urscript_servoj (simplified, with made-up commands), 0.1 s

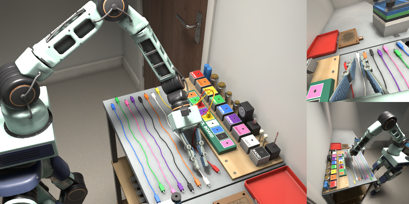R joints -15 55 -18 102 -64 45 -36, 536 -223 46, 7 -81 -58, -100 -9 0, 17. Torso joints 398. Base. Camera 159 -909 1009, 22 71 -67, 95 -30 0
servoj([-0.2592, 0.9635, -0.3189, 1.7766, -1.1196, 0.7902, -0.6210])
rq_move(224)
set_torso([0.398])
set_base([0.000, 0.000, 0.0000])

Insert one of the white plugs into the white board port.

servoj([-0.2330, 0.9772, -0.3319, 1.7666, -1.1343, 0.7656, -0.6239])
